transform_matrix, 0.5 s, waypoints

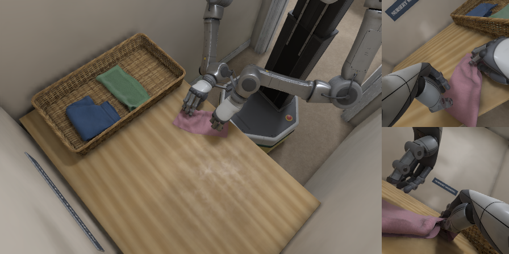R 658 33 32, 75 25 -61, 60 12 79, 0, tips 17 41 136, 26 54 136, 8 54 137, -11 52 132. L 592 149 61, -10 -4 -99, -99 -13 10, 21, tips 15 -32 135, 25 -70 136, 7 -70 135, -11 -70 131. Base. Camera 1070 496 1089, -31 -34 -89, -80 60 6
right matrix: -0.264 0.605 0.751 0.658 0.962 0.116 0.245 0.033 0.061 0.788 -0.613 0.032; gripper: 0.000; thumb: 0.017 0.041 0.136; index: 0.026 0.054 0.136; middle: 0.008 0.054 0.137; ring: -0.011 0.052 0.132
left matrix: 0.137 -0.986 -0.096 0.592 -0.990 -0.134 -0.038 0.149 0.024 0.101 -0.995 0.061; gripper: 0.021; thumb: 0.015 -0.032 0.135; index: 0.025 -0.070 0.136; middle: 0.007 -0.070 0.135; ring: -0.011 -0.070 0.131
base: 0.000 0.000 0.000

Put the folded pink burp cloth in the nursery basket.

right matrix: -0.264 0.605 0.751 0.658 0.963 0.117 0.245 0.033 0.060 0.787 -0.613 0.032; thumb: 0.020 0.063 0.128; index: 0.022 0.042 0.131; middle: 0.006 0.046 0.133
left matrix: 0.262 -0.960 -0.095 0.570 -0.965 -0.259 -0.048 0.150 0.022 0.104 -0.994 0.055; thumb: 0.016 -0.032 0.135; index: 0.025 -0.069 0.135; middle: 0.007 -0.069 0.135; ring: -0.012 -0.071 0.131
